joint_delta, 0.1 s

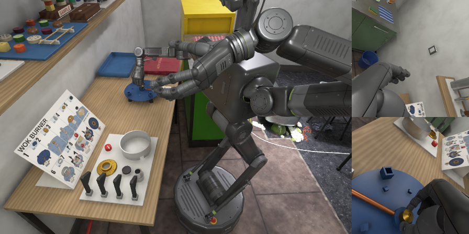R joints -23 61 32 65 100 -87 -96, 238 -617 80, -1 0 -100, 56 83 0, 10, tips 15 28 124, 15 64 126, 7 44 74, -10 40 66, -21 39 60. L joints 17 125 31 124 -80 50 -29, 379 215 684, 68 -72 -16, -63 -68 37, 96, tips 15 12 123, 21 -106 124, 4 -106 125, -13 -107 122, -28 -104 102. Torso joints 380. Base. Camera 527 593 901, -30 -67 -68, -91 42 -1

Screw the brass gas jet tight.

R499500501501500500500490t502524491i504476490m500500497r500500497l501500498 L501500500500500500500500 B500500500
